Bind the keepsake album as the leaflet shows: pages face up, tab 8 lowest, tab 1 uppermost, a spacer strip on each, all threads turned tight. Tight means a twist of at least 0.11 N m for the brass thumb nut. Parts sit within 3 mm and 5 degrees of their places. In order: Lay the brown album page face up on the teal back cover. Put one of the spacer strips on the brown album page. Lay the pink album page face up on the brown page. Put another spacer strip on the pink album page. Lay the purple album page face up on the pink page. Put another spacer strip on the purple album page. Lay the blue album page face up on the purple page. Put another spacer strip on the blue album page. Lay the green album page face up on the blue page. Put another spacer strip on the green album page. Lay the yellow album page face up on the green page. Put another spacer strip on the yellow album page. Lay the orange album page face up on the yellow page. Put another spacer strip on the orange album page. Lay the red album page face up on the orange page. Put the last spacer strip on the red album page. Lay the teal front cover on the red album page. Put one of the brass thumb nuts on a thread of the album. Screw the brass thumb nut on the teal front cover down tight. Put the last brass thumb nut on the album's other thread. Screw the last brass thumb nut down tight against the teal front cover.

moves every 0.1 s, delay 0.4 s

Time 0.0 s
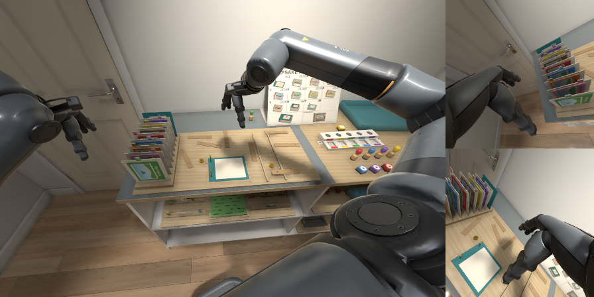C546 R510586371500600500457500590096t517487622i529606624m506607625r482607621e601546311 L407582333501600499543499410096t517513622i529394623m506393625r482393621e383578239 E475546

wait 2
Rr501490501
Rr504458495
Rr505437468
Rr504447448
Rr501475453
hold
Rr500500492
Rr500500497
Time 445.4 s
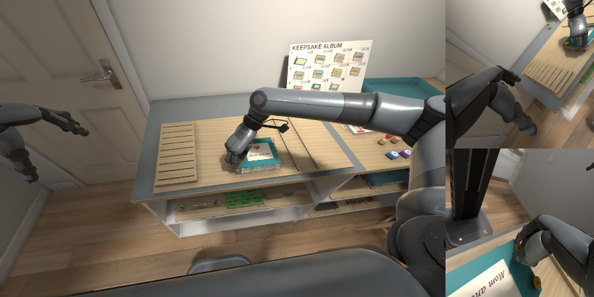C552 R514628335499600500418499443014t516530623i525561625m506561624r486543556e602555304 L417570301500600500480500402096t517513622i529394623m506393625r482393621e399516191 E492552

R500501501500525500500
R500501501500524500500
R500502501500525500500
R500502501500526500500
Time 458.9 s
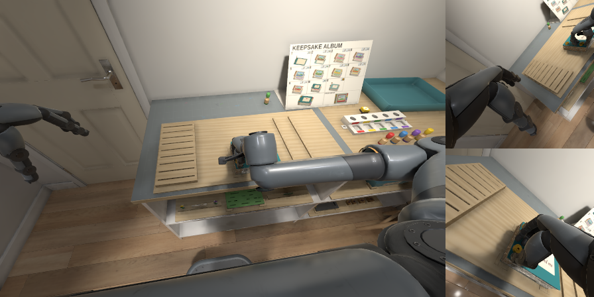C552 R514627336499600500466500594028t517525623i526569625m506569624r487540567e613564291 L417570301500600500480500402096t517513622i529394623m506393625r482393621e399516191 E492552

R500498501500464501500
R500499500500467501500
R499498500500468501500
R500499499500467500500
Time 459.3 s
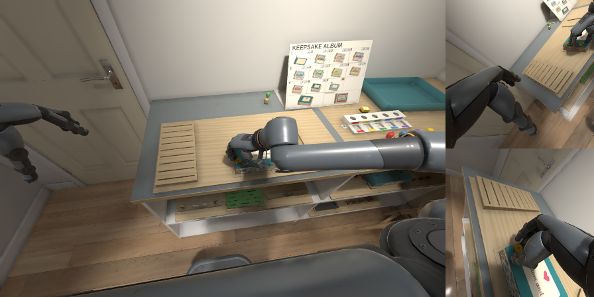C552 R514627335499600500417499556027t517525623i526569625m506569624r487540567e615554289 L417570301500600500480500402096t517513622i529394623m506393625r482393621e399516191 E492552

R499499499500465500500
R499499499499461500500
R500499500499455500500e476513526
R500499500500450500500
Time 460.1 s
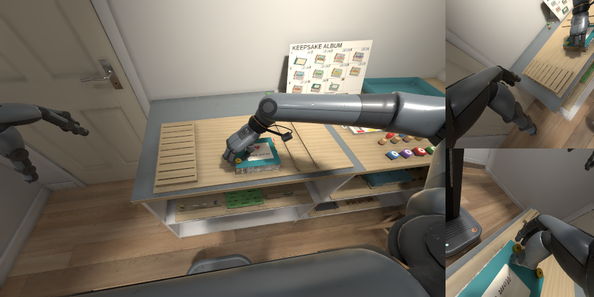C552 R514627336498600501412498452027t517525623i526569625m506569624r487540567e604552302 L417570301500600500480500402096t517513622i529394623m506393625r482393621e399516191 E492552

R500499500501450499500e466503516
R501499501501462498500
R501500501501476498500
R501503500500484499500
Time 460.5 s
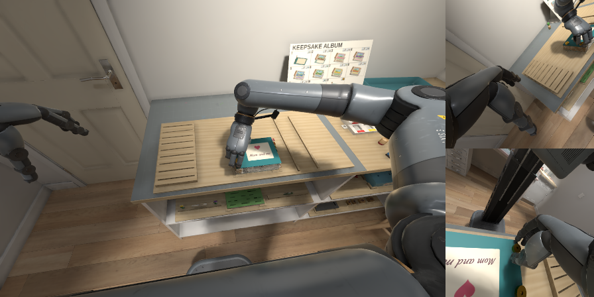C552 R514627335496600500473499404027t517525623i526569625m506569624r487540567e590556313 L417570301500600500480500402096t517513622i529394623m506393625r482393621e399516191 E492552

R500504500500488500500
hold
R500501500501498499500
hold
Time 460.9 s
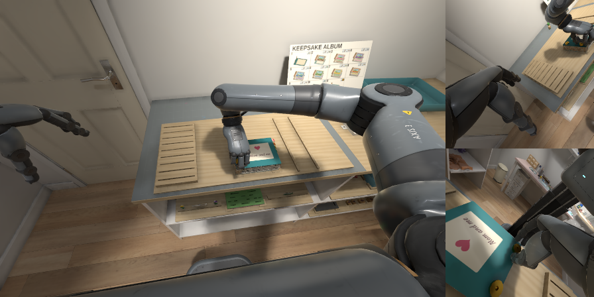C552 R514628336497600500529501404027t517525623i526569625m506569624r487540567e580558318 L417571301500600500480500402096t517513622i529394623m506393625r482393621e399516191 E492552

hold
Rt500502500i500498500m500498500
Rt500504500i500495500m500496500
R499500499m500496500
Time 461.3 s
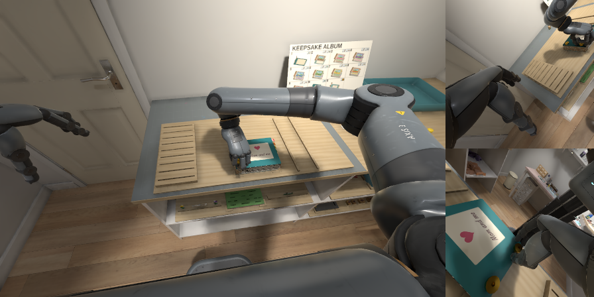C552 R514629336498600500539501408027t517525623i526569625m506569624r487540567e578558318 L417570301500600500480500402096t517513622i529394623m506393625r482393621e399516191 E492552

Rt500504500i500495500m500496500
Rt500503500i500495500m500496500
Rt500504500i500495500m500496500
Rt500499500i500500499m500496500
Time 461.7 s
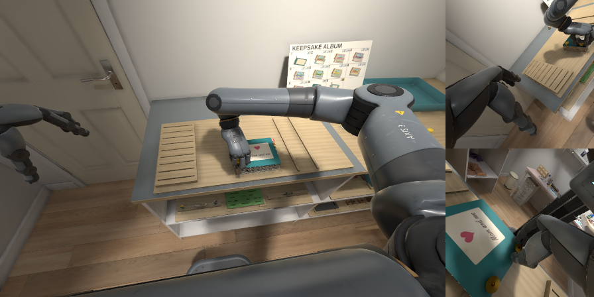C552 R514629336498600500540501408021t517528623i525565625m506565624r487540567e577558318 L417570301500600500480500402096t517513622i529394623m506393625r482393621e399516191 E492552

Ri500501500m500495500
Rt500504499i500497499m500500499
Rt500509498i499494499m500499499r500500498
Rt500507499i500495499r500500497
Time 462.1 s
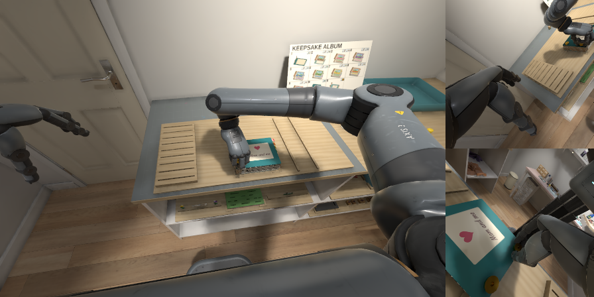C552 R514629336498600500540501408016t517529624i525562625m506562624r487540567e577558318 L417570301500600500480500402096t517513622i529394623m506393625r482393621e399516191 E492552

Rt500507499i500495499m500497499
Rr500500497
Rt501507498r500500497
hold
Rr500500497
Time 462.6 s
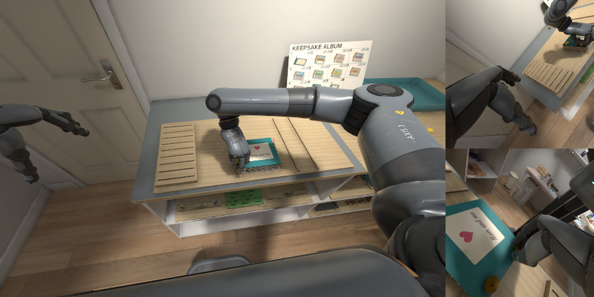C552 R514629336498600500539501408015t517530623i525562625m506561624r487540565e577558318 L417570301500600500480500402096t517513622i529394623m506393625r482393621e399516191 E492552

hold
hold
R500500500500502500500r500501498
R500500500500511500500
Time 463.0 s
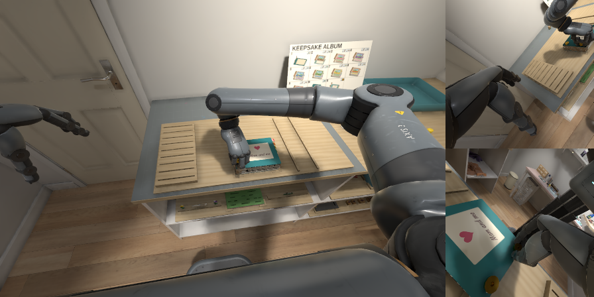C552 R514629336498600500539501408015t517530623i525562625m506561624r487540560e577558318 L417570301500600500480500402096t517513622i529394623m506393625r482393621e399516191 E492552

R500500500499522500500e512496496
R500500499499534501500r500501499
R500500499500543500500r500501499
R500500499499549500500i500495498
R500500499499551501500t502508498r500501499e536494480
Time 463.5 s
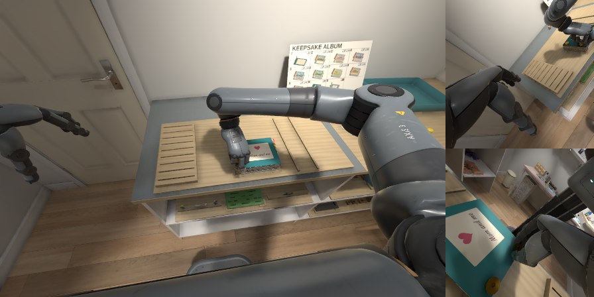C552 R514629336498600501533501406015t517530623i525562625m506561624r487541558e578559318 L417570301500600500480500402096t517513622i529394623m506393625r482393621e399516191 E492552

R500500499499551500500t502509498
R499500499499550500500t502510498i500495499m500497499
R499500499499546500500t503511498i500494499e531488476
R500500499500541501500t503511497
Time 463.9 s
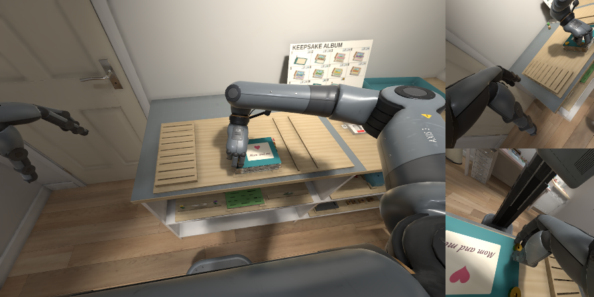C552 R514628335498600500473500404015t516530623i525561625m506560624r487542557e589557313 L417570301500600500480500402096t517513622i529394623m506393625r482393621e399516191 E492552

R499500499500536501500
R499501500500531500500
R500501500500527500500
R500501500500524500500
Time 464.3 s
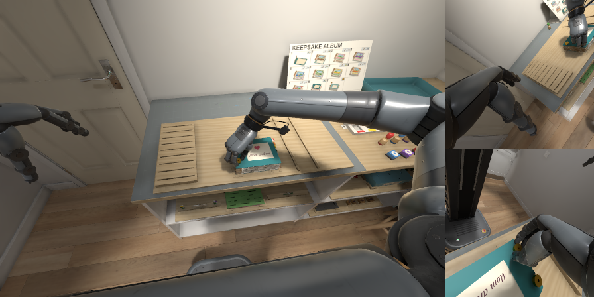C552 R514628335499600500415499447014t516530624i525561625m506560624r486543557e603553303 L417570301500600500480500402096t517513622i529394623m506393625r482393621e399516191 E492552

R500501500500523500500e506494491
R500501500500523500500
R500501500500524500500
R500501501500525500500
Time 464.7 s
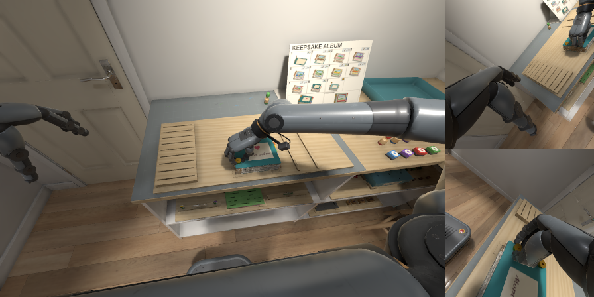C552 R514628336498600500400498493014t517530623i525561625m506560624r486543557e610549296 L417570301500600500480500402096t517513622i529394623m506393625r482393621e399516191 E492552

R499501501500526500500
R499501501500529500500
R499502501500531500500
R500502501500532499500
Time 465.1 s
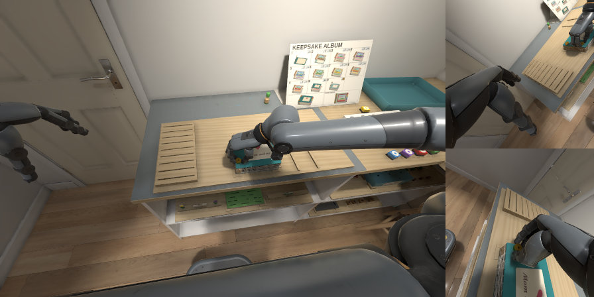C552 R514628335498600500404498527014t517530623i525561625m506560624r486543557e613547292 L417569301500600500480500402096t517513622i529394623m506393625r482393621e399516191 E492552

R500501501500534499500
R500502501500537499500
R500501501500540499500
R500501501500542499500e478529520
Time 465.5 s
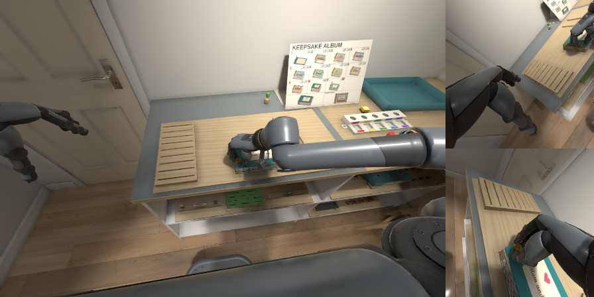C552 R513628335497600500423498564014t517530623i525561625m506560624r486543557e615554289 L417569301500600500480500402096t517513622i529394623m506393625r482393621e399516191 E492552

R500501501500537499500
R500501501500529499500
R500501501500516499500
hold
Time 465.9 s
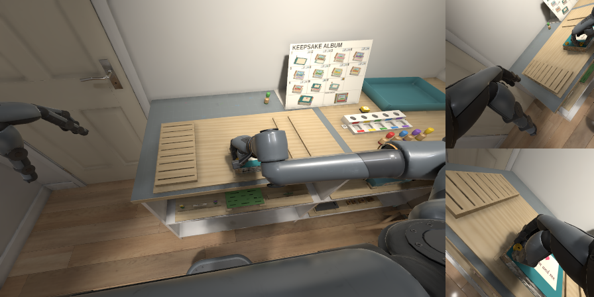C552 R514628336497600500475499597014t517530623i525561625m506560624r486543557e609568295 L417569301500600500480500402096t517513622i529394623m506393625r482393621e399516191 E492552

R500501500499501499500
hold
hold
R500501501500500499500
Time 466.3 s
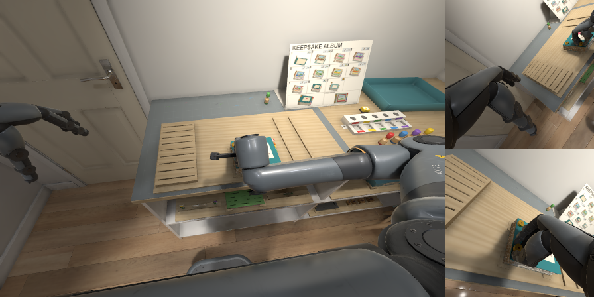C552 R514628336497600501509499600014t517530623i525561625m506560624r486543557e604574298 L417570301500600500480500402096t517513622i529394623m506393625r482393621e399516191 E492552

Rt502508498i500495498m500499499
Rt501503500i500499500m500499500
Rt500499500i500501500m500501500
Rt500499500i500502500m500501500
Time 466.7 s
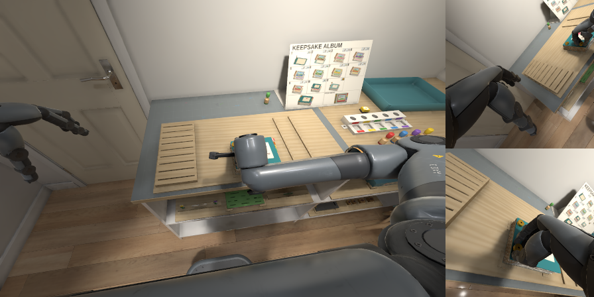C552 R514628336497600500510500600014t517530623i525561625m506560624r486543557e604574298 L417570301500600500480500402096t517513622i529394623m506393625r482393621e399516191 E492552

R500501500t500499500i500502500m500502500
Rt500498500i500503500m500503500
Rt500495500i501508500m500507500r500499502
Rt501494500i501509500r500499505
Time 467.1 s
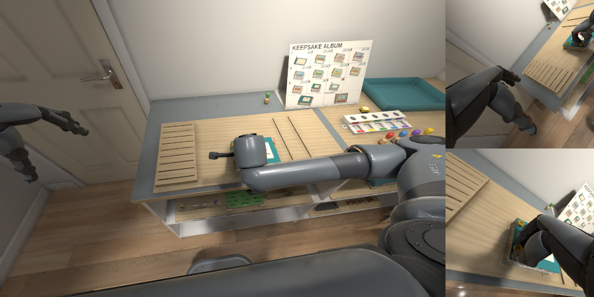C552 R514628336498600500510500600015t516529624i525561625m506561624r486543557e603574299 L417570301500600500480500402096t517513622i529394623m506393625r482393621e399516191 E492552

Rt501494500i501509500r500497507
Rt501495500r500498507
R500500500t500498500m500501501
R500498500500498500500t500502500r500500503
R500496500500495500500t500504500i500501500
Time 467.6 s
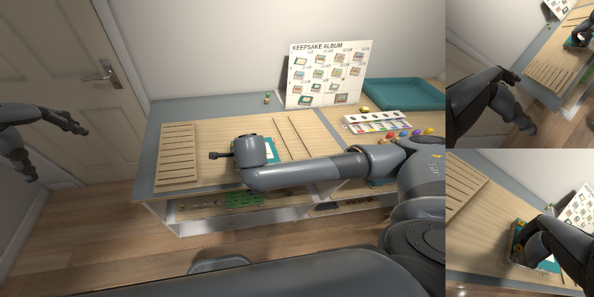C552 R514628336498600500510500600026t516525623i525567624m506567624r487542559e603574299 L417570301500600500480500402096t517513622i529394623m506393625r482393621e399516191 E492552

R500497500500488500500i500497500
R501499500500480500500
R501500500500468501500i500497500e522475483
R500500500500458501500
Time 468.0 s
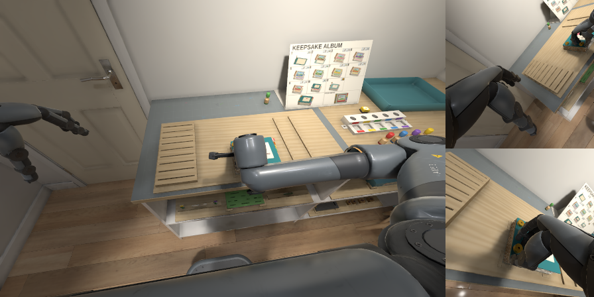C552 R514627336498600500508500600032t517522623i526573624m506569625r487540566e604573298 L417570301500600500480500402096t517513622i529394623m506393625r482393621e399516191 E492552

R500499500500454501500
R501499500501453501500e513466487
R501499500501455501500
R500499500500459501500
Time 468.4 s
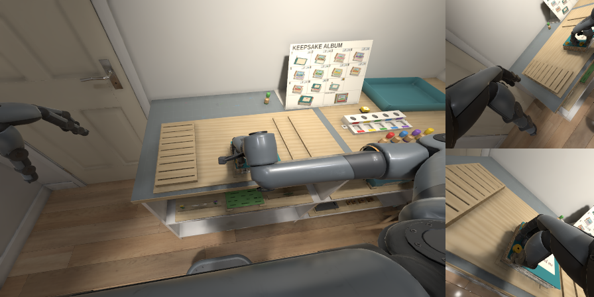C552 R514627336498600500478500598028t517524623i526570624m506569625r487540566e610567294 L417570301500600500480500402096t517513622i529394623m506393625r482393621e399516191 E492552

R500499500500463501500
R500499501500466501500
R500499501500468501500
R500498500500469501500
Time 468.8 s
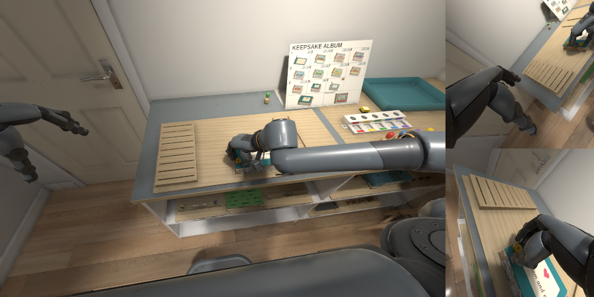C552 R514627335499600501421499562028t517524623i526569624m506569625r487540566e615554289 L417570301500600500480500402096t517513622i529394623m506393625r482393621e399516191 E492552

R500498499499468500500
R499499498499466500500
R499499499500460500500
R499499499500455500500
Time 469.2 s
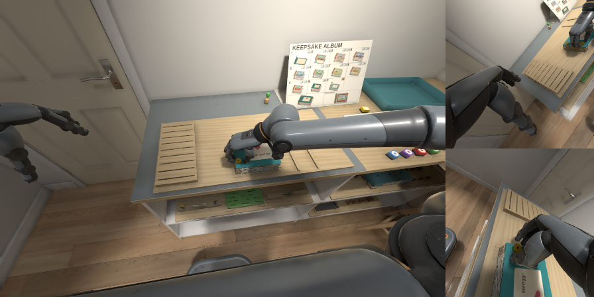C552 R514627336498600501400498509028t517525623i526569624m506569625r487540566e611546295 L417570301500600500480500402096t517513622i529394623m506393625r482393621e399516191 E492552

R499499499500451500500e471513527
R500500500500448500500
R500499500500447499500e461510527
R500499500500448499500
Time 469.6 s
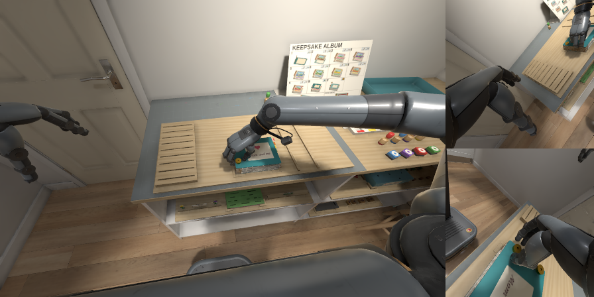C552 R514627336498600501407498464028t517525623i526569624m506569625r487540566e606549300 L417570301500600500480500402096t517513622i529394623m506393625r482393621e399516191 E492552

R500499500501449499500e465502519
R500499500501452499500
R500499500500463499500
R500500500500476499500
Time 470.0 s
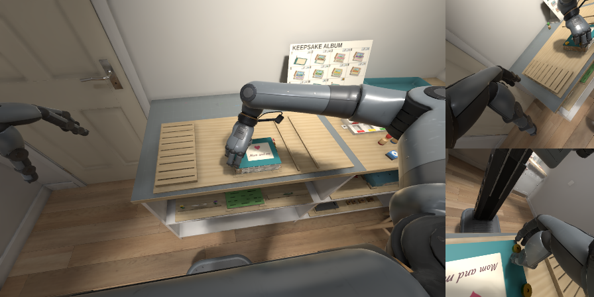C552 R514627335497600501457499410028t517525623i526569624m506569625r487540566e593555311 L417570301500600500480500402096t517513622i529394623m506393625r482393621e399516191 E492552

R500502500500484499500
R501504500500488499500
R500504500501493500500
hold
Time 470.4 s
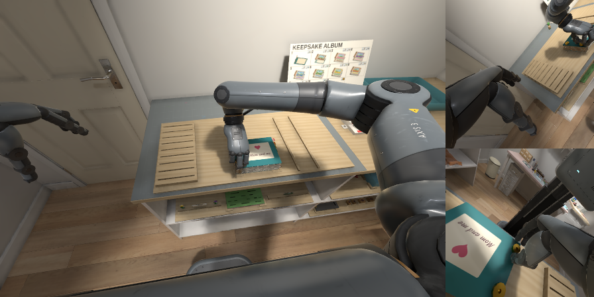C552 R514627336497600500526501403028t517525623i526569624m506569625r487540566e579556318 L417570301500600500480500402096t517513622i529394623m506393625r482393621e399516191 E492552

hold
hold
Rt500504500i500496500m500494500
hold
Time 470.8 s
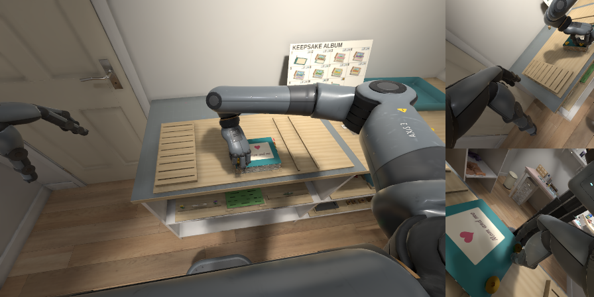C552 R514628336497600500540501408028t517525623i526569624m506569625r487540566e577557318 L417570301500600500480500402096t517513622i529394623m506393625r482393621e399516191 E492552

Rt499504500i500496500m500494499
Rt499504500i500496500m500494499
Ri500496500m500495500
Rt500504500i500496500m500495500
Rt500499500i500495500m500501500
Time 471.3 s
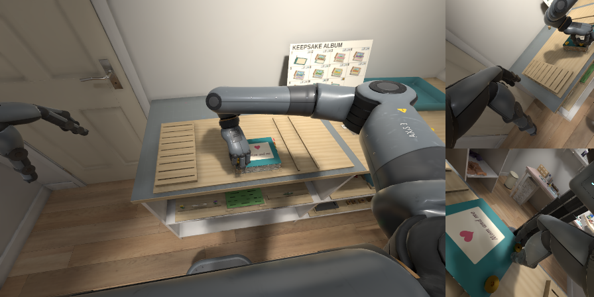C552 R514628336497600501540502408022t517527623i525567624m506565625r487540566e577557318 L417570301500600500480500402096t517513622i529394623m506393625r482393621e399516191 E492552

Rt501503499i500499500m500498499
Rt501508498i500498499m500496498r500500498
Rr500500497
hold
Ri500497499m500495498r500500497
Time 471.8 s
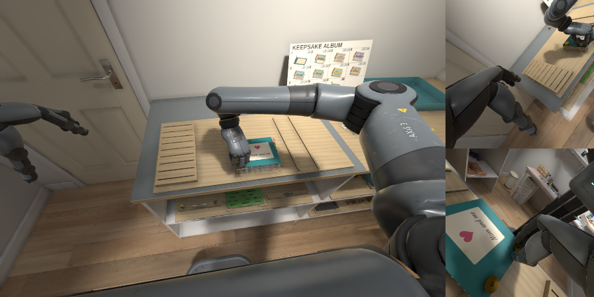C552 R514628336497600501540502408016t517529624i525562625m506561625r487540566e577557318 L417570301500600500480500402096t517513622i529394623m506393625r482393621e399516191 E492552

Ri500496499r500500497
hold
Rr500500497
hold
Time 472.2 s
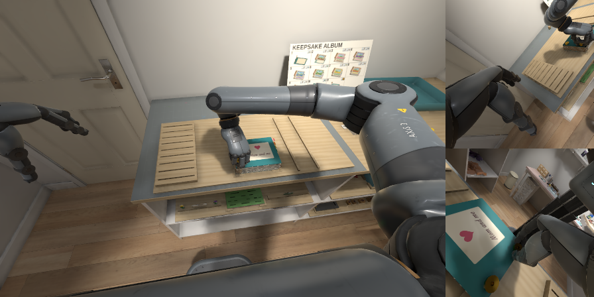C552 R514628336497600501540502408014t517531623i525563625m506561625r487540563e577557318 L417570301500600500480500402096t517513622i529394623m506393625r482393621e399516191 E492552

hold
Ri500497499r500501498
R501500500500505500500e501495500
R501500500499516500500e506497498
R500500500499528500500r500501499
R500500499499539500500
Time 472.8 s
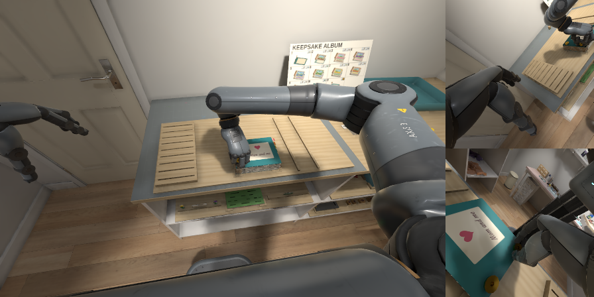C552 R514628336497600501540502408014t517530623i525562624m506560625r487540559e577557318 L417570301500600500480500402096t517513622i529394623m506393625r482393621e399516191 E492552

R500500499499546500500r500501499e529497487
R500500499499550500500t500508498
R500500499499552500500t500509497i500497499
R500500499499552500500t501510497i500496499m500495498e538491475
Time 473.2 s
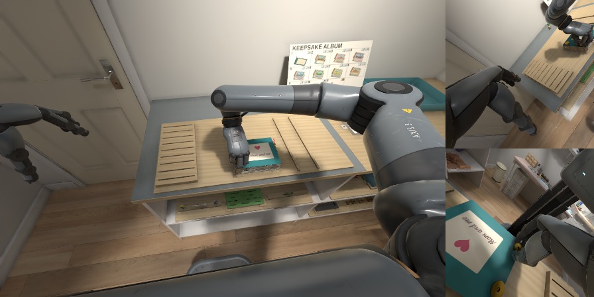C552 R514629336498600500518501402014t517530624i525562624m506560625r487541558e581557317 L417570301500600500480500402096t517513622i529394623m506393625r482393621e399516191 E492552

R499500499499549500500t501511497
R499500499500544501500m500494498
R499500499500539501500e522486479
R499501499500533500500t502511498
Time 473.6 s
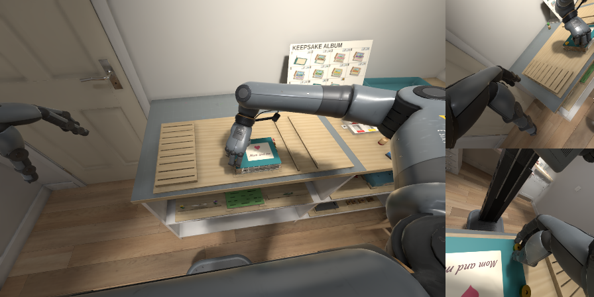C552 R514628336498600500447499415014t516530623i525562624m506560625r486542557e594555310 L417570301500600500480500402096t517513622i529394623m506393625r482393621e399516191 E492552

R499501500500528500500
R500501500500525500500
R500501500500524500500
R500502500500523500500
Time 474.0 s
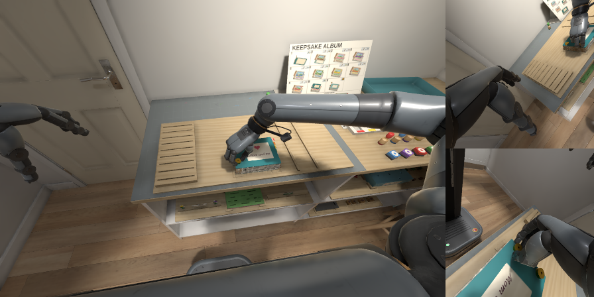C552 R514628336498600500404498472014t515531623i525562624m506560625r486542557e607549299 L417570301500600500480500402096t517513622i529394623m506393625r482393621e399516191 E492552

R500502500500523500500
R500502500500523500500
R499502501500525500500
R499502501500527500500
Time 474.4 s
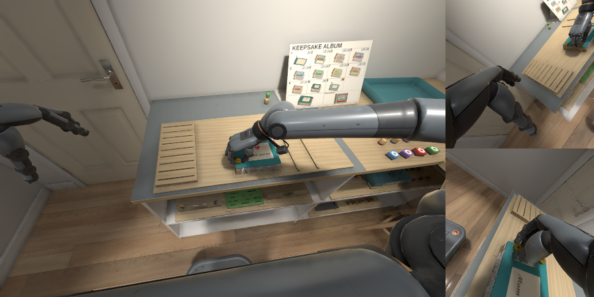C552 R514628336499600500400499505014t516530624i525562624m506560625r486542557e611546295 L417570301500600500480500402096t517513622i529394623m506393625r482393621e399516191 E492552

R500502501500529500500
R500502501500531500500
R500502501500533500500
R500502501500536500500
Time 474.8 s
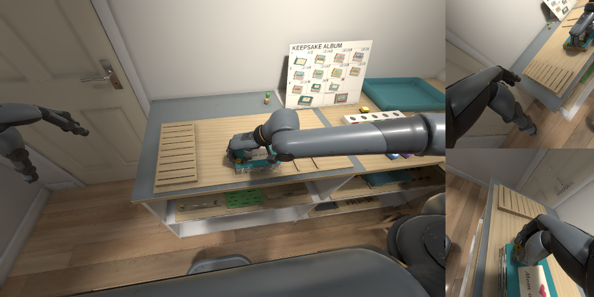C552 R514628336498600500408499539014t516530624i525562624m506560625r486542557e614549291 L417570301500600500480500402096t517513622i529394623m506393625r482393621e399516191 E492552

R499502501500538499500e487527513
R499502501500541499500
R500502501500541499500
R500502501500535499500e475523520
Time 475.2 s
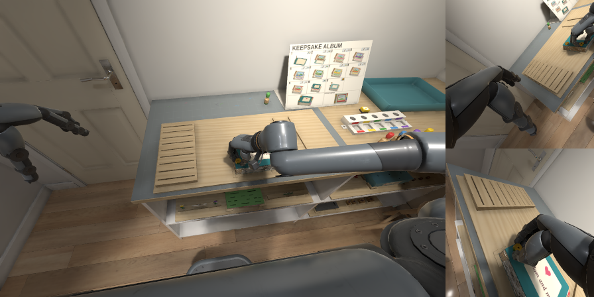C552 R514628335497600499435499576014t516530624i525561624m506560625r486542557e615557290 L417570301500600500480500402096t517513622i529394623m506393625r482393621e399516192 E492552

R500501501500524498500
R500501501500511498500
hold
Rt503511497m500495498
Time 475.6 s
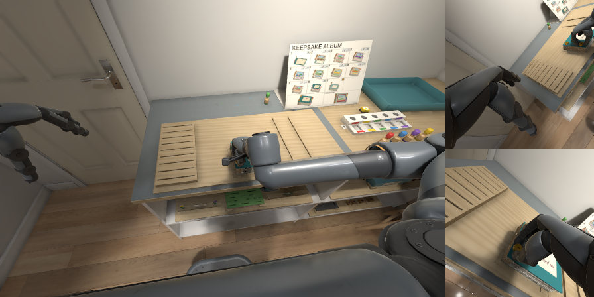C552 R514628336496600500488500599014t516530624i525561624m506560625r486542557e608569296 L417570301500600500480500402096t517513622i529394623m506393625r482393621e399516191 E492552

hold
Rt502506499i500498500m500497499
Rt499501500i500499500m500499500
Rt499499500i500501500m500501500
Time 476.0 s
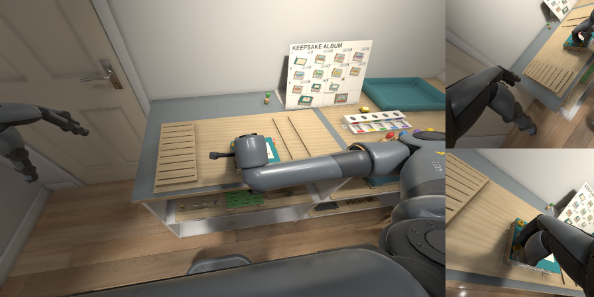C552 R514628336497600500510500600014t516530624i525561624m506560625r486542557e604572299 L417570301500600500480500402096t517513622i529394623m506393625r482393621e399516191 E492552

Rt499499500i500502500m500502500
Rt500498500i500503500m500503500
Rt500498500i500503500m500503500
Rt501494499i501506500m500509500r500499503
Ri500504500m500510500r500498506
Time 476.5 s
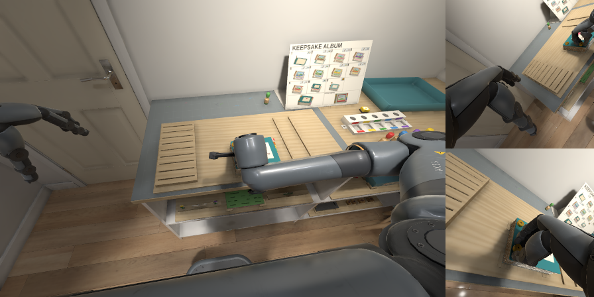C552 R514628336498600500510500600016t516528624i525562624m506560625r486542557e603572299 L417570301500600500480500402096t517513622i529394623m506393625r482393621e399516191 E492552

Rt501495499i500503500m500509500r500498508
Rt501499500i500501500m500506500
R500500500t500502500i500501500r500500504
R500498500500497500500
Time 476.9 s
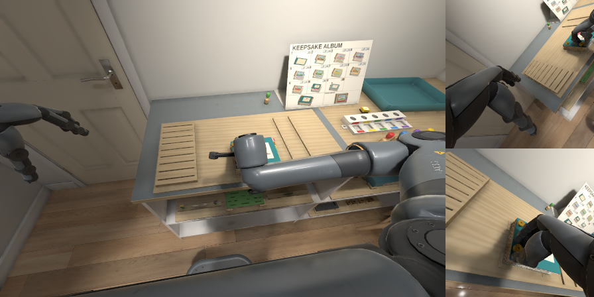C552 R514628336498600500509500600027t516524623i525568624m506567624r487541559e603572300 L417570301500600500480500402096t517513622i529394623m506393625r482393621e399516191 E492552

R500496500500492500500
R500497500500486501500m500498500r500500501
R500499500500476501500m500496500
R501500499500463500500
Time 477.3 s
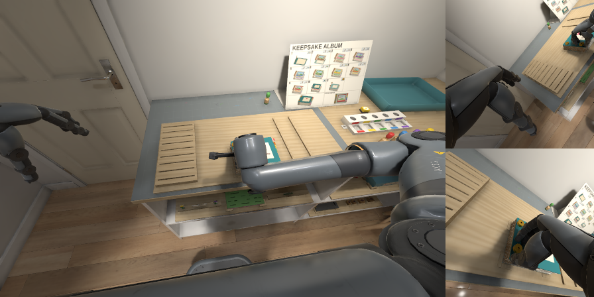C552 R514628336498600500508500600030t517524623i526569624m506573624r487540566e604572299 L417570301500600500480500402096t517513622i529394623m506393625r482393621e399516191 E492552

R501500499501455500500
R500500499501452501500e517466483
R500500500500454501500
R500499501500457501500
